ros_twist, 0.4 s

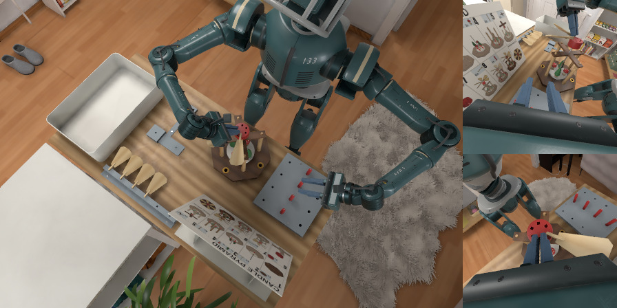R 389 -65 1079, -55 43 -72, 61 79 1, 5. L 453 228 1070, 14 -87 -47, -99 -17 1, 29. Base. Camera 801 152 2078, -31 -17 -94, -48 88 -1

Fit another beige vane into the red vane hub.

right_twist: {linear: {x: 0.000, y: 0.000, z: -0.001}, angular: {x: 0.01, y: -0.02, z: 0.01}}
right_gripper: {position: 0.020}
left_twist: {linear: {x: 0.000, y: 0.000, z: 0.000}, angular: {x: 0.00, y: 0.00, z: 0.00}}
left_gripper: {position: 0.029}
cmd_vel: {linear: {x: 0.000, y: 0.000}, angular: {z: 0.000}}
